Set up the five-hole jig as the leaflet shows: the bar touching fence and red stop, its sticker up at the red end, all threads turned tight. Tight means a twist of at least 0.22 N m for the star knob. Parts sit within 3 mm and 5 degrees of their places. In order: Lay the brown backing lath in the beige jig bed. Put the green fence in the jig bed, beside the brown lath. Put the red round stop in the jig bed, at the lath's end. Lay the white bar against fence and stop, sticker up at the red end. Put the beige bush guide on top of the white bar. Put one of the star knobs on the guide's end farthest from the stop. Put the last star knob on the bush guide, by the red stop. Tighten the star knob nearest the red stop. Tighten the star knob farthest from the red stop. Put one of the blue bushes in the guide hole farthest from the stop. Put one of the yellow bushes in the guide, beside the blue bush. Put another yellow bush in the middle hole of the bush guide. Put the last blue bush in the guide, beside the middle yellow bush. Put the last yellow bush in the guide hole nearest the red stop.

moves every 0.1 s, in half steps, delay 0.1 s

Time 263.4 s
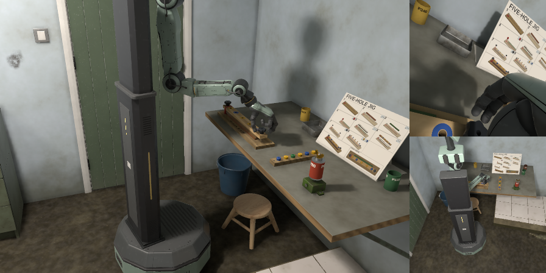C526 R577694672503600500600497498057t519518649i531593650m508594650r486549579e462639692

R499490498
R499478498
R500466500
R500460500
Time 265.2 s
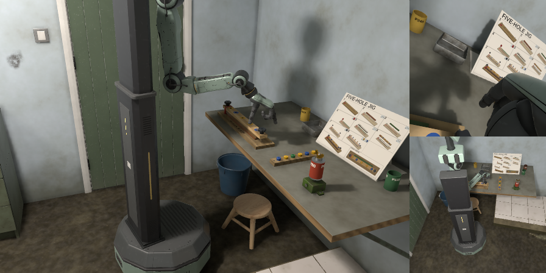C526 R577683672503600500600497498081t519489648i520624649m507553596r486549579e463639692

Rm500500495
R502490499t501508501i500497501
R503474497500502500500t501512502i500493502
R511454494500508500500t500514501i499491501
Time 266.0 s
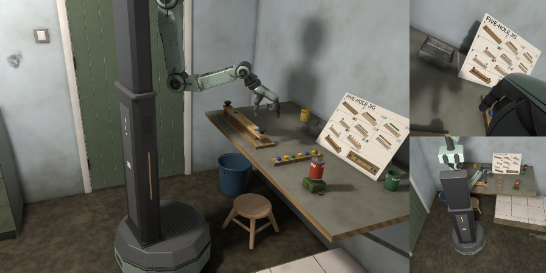C526 R584669668503600500599497483055t520507649i520610650m508553589r486549579e475637689

R586464444498542501500t501511484i500490493
R587474442498544501500t502510483i501490488
R589482441499544498500t502507488i502491484
R590488443499542498500t501508495i502491488
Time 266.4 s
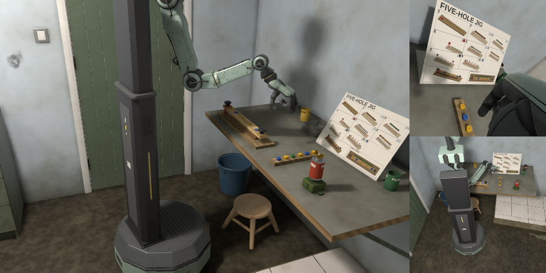C526 R602661655502600500588498453033t522522632i520595640m508553589r486549579e496631684

R590494443497542500500i501491493
R584500445497538500500t500505500i500496498
R573508451499532498500t500499500i500498499
R555518463499524498500i500497500
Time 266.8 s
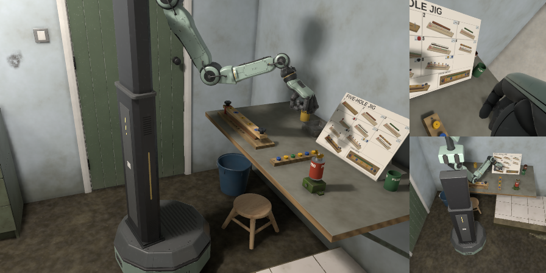C526 R621660643501600499570499429021t522529629i522586631m508553589r486549579e516620680

R535526477499514498500t500500499
R517524489499506498500t500500499i500499500
Rt501506499i501496498m500500499r500500499
Rt500501501i500499500m501500500r500500501
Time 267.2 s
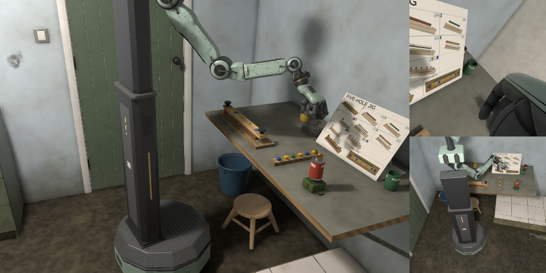C526 R628664638501600499563499422021t522528628i523583631m508553589r486549579e522616678

Rt500501500i500498500r500500501
Rt500504499i501495499m500500498r500500498
R500504500t500500499i500499500m499500500r500499500
R500514500t500500501i500502501r500500501e500514500
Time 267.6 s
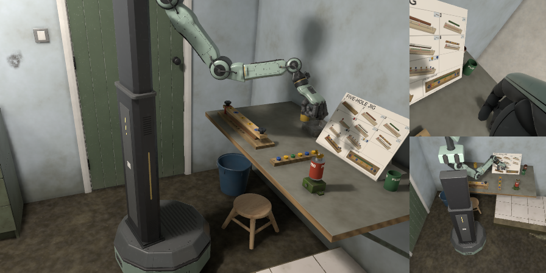C526 R628665638502600498563498422016t522531628i523580630m508553589r486549579e521617679

R500528500i499504501r500500501e500528500
R500538500m500500501e500538500
R500546500e498542501
R500550500e498544501
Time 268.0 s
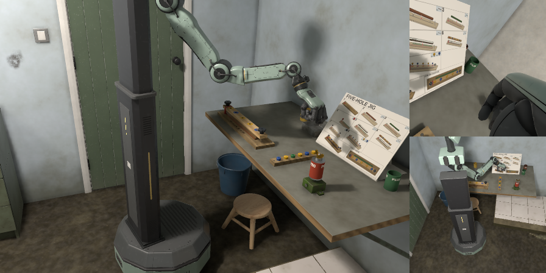C526 R628671638502600498563498422017t522531629i523582631m507553589r486548580e521622679

R500548500e498544501
R500542500e500542500
R498542501e498542501
R498540501e498542501
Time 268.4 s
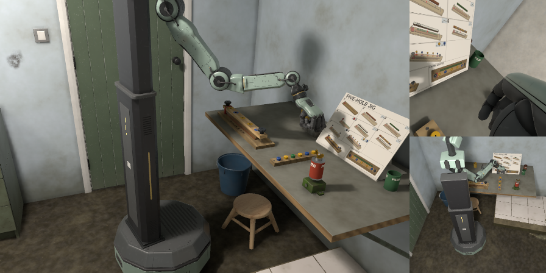C526 R628682638502600498563498422018t522531629i523582631m508552590r486548580e521634679

R500538500e500542500
R500542500e500542500
R500542500e500542500
R500540500e500542500
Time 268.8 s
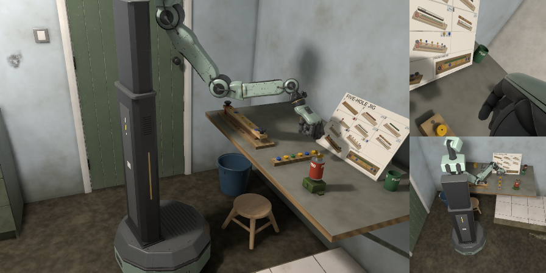C526 R628690638502600498563498422018t522531629i523582631m508552590r486548580e521641679

R500536500e500542500
R500526500e500538500
R500512500e500522500
hold
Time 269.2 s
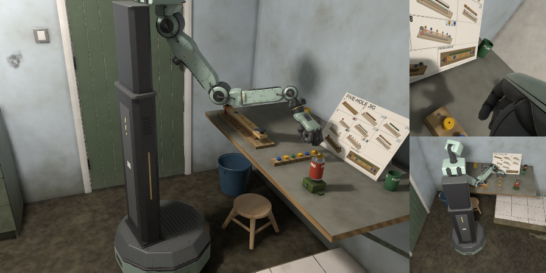C526 R628698638502600498563498422018t522531629i523582631m508552590r486548580e521650679

hold
hold
hold
R497514500
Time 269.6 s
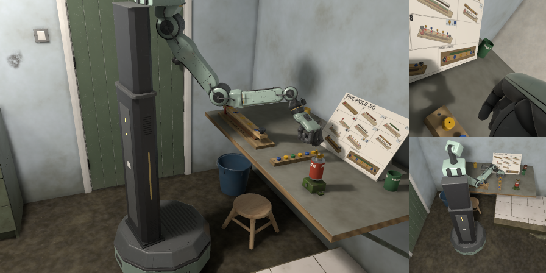C526 R628699638502600498563498422018t522531629i523582631m508552590r486548580e521650679

R497528500
R496538498
R496542498
R497540500
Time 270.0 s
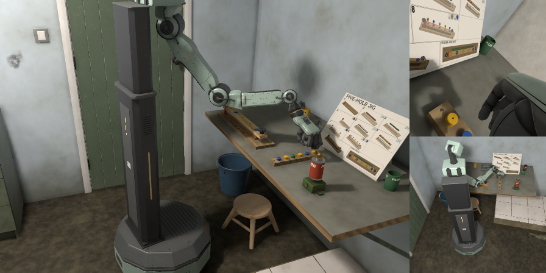C526 R628705638501600499563498422018t522531629i523582631m508552590r486548580e520651679

R498532501497500500500
R500526500
R500522500500500500500
R500512500
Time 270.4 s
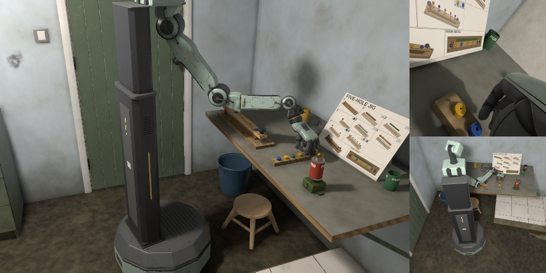C526 R627711638501600497563497422018t522531629i523582631m508552590r486548580e520651679

hold
Rt500502500i500498500
Rt500505500i501495500
hold
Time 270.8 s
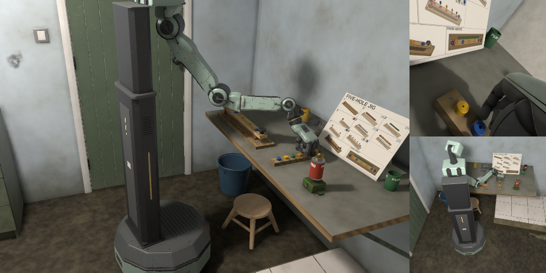C526 R628713638501600498563497422015t522533629i523580631m508552590r486548580e520651679

Ri501495500
Ri500495500
Rt500501500i500495500
Rt500502500i500495500
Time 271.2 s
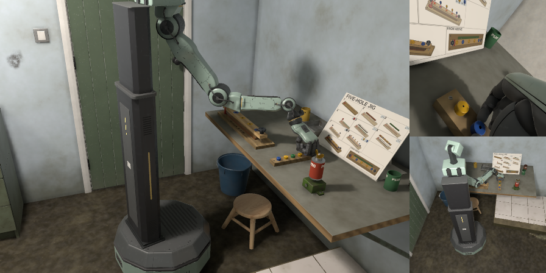C526 R627713638501600498563497422009t522536629i524575631m508552590r486548580e520651679

Rt500503500i500499500
Rt500500499i500498499
Rt501503498i501496498m500500497r500500497
Rt501505497i502493497m500500496r500500496
Ri501493497
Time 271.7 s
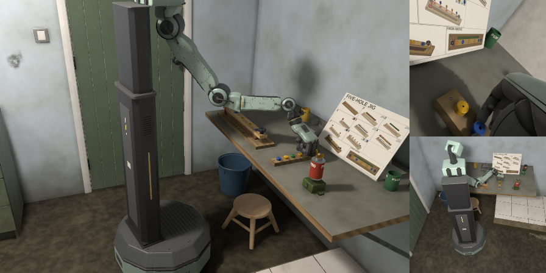C526 R628713638501600498563497422007t522537628i524573630m508553588r486548578e520651679

Rt500507497i501493497m500500496r500500497
R498500501m500500496r500500497
Rr500500497
Rt501506498i501493497m500500496r500501497
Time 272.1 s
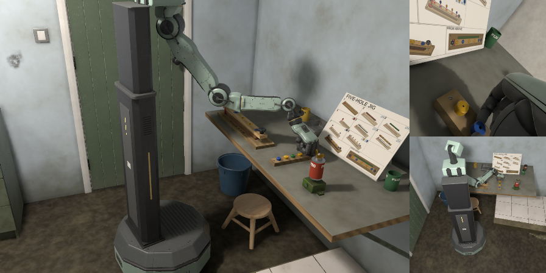C526 R627713638501600498563497422006t522538628i524572630m508553583r487548574e520651679

Rr500501497
Rm501500496r500501497
hold
Rm500501497r500501498
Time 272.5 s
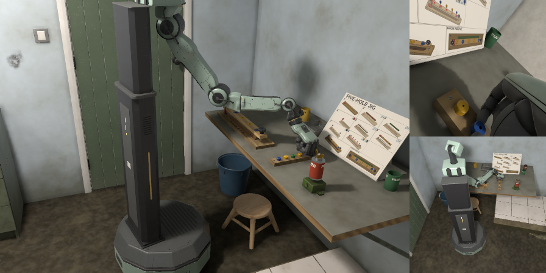C526 R627713638501600498563497422006t522538628i524572630m508553578r486550570e520651679

hold
hold
Rr500501499
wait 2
R500490500
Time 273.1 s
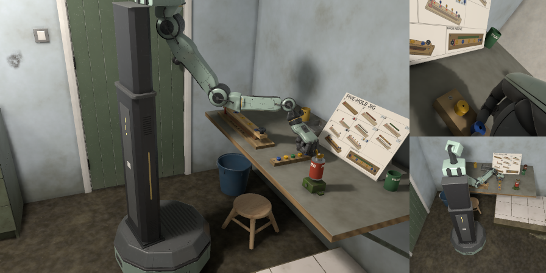C526 R627713638501600498563497422006t522538628i524572630m508554576r486551568e520651679

R500482500
R500476500
R498474501
R498464501
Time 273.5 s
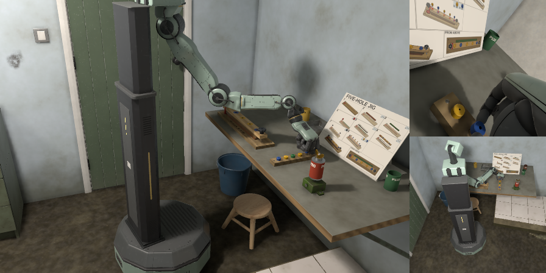C526 R627709638501600498563497422006t522538628i524572630m508554576r486551568e520651679

R495452504500498500500
R486438511500484500500
R474430521500470500500
R458434534500462500500
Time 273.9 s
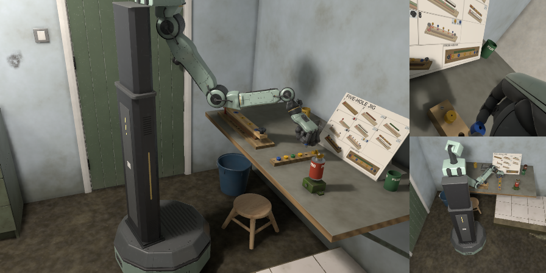C526 R624696640502600498571497430006t522538628i524572630m508554576r486551568e516654679

R447444543501456502500
R441454548501450502500
R438462550501448502500
R436470552501448502500
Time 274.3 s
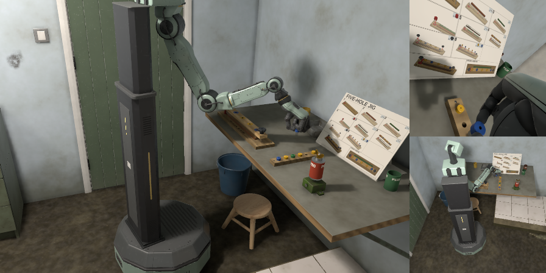C526 R613686649503600498589497456006t522538628i524572630m508554576r486551568e507660680

R436474552501448502500
R436480552501446502500
R435484553503446503500
R435488553503448503500
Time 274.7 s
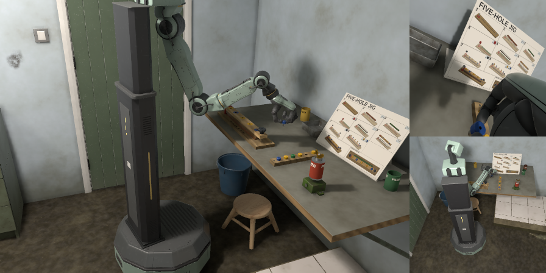C526 R598680662503600499600497499006t522538628i524572630m508554576r486551568e494666681

R435492553501448502500
R432498555501448502500
R432504555503448503500
R436518552503450503500
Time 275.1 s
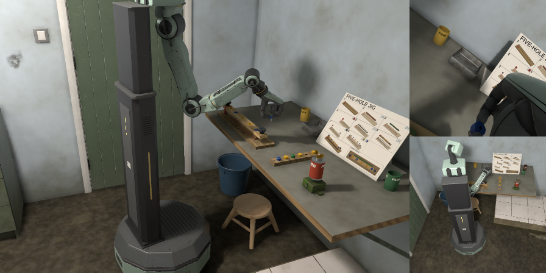C526 R583679674503600500593497537006t522538628i524572630m508554576r486551568e486668683

R444532545503456503500
R458548534503466503500
R474558521501474502500
R486556511501486502500
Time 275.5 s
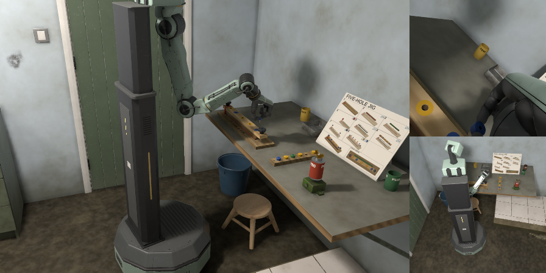C526 R574687682502600500580498559006t522538628i524572630m508554576r486551568e480670685

R495542504
R500524500
hold
hold
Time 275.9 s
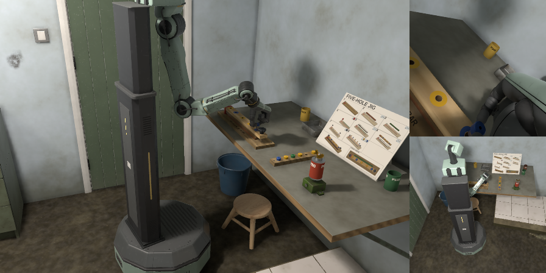C526 R573695683501600501578498562006t522538628i524572630m508554576r486551568e477671686

hold
R500502500500500497500
R500506500
R500508500502500499500
R500506500
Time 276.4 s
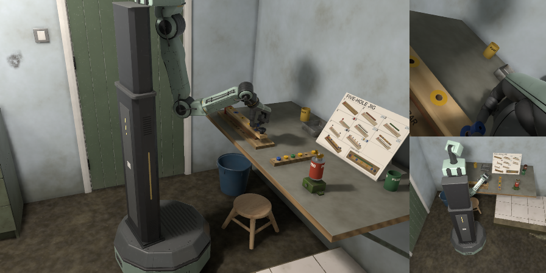C526 R573695683503600501578497562006t522538628i524572630m508554576r486551568e476671687

R500506500
R500506500
R500504500
R500502500
